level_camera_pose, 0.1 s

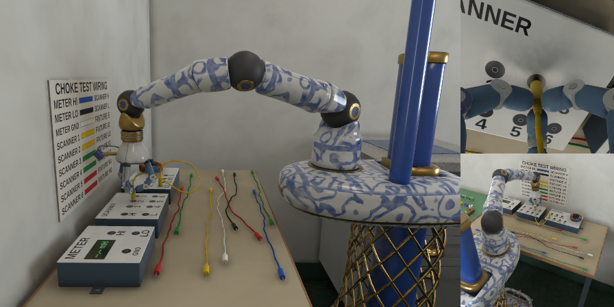R -268 327 957, -1 100 1, 14 -1 99, 9, tips 0 -12 133, 10 7 133, -11 6 133. Base. Camera 1210, 1 21 98, 100 -3 0
R433582489499600501514499599009t500500500i500500500m500500500 B500500500

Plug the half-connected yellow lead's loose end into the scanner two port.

R433582489500600501514499599007i500499500m502499500
